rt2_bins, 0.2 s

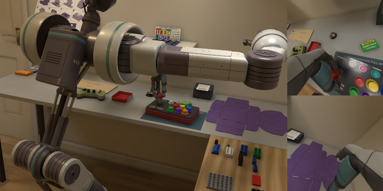R 714 -634 282, 0 1 -100, 99 -16 0, 119, tips 21 -14 152, 30 130 154, 6 130 155. L 604 -124 109, -31 -34 -89, -47 -76 45, 41, tips 21 -27 153, 33 -89 154, 9 -89 155. Base. Camera -881 -785 729, 83 43 -36, 48 -88 5

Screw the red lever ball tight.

0 128 128 128 128 128 128 0 128 128 128 128 128 128 128 128 128 128 128 128 128 128 128 167 128 128 128 128 128 128 128 128 128 128 128 128
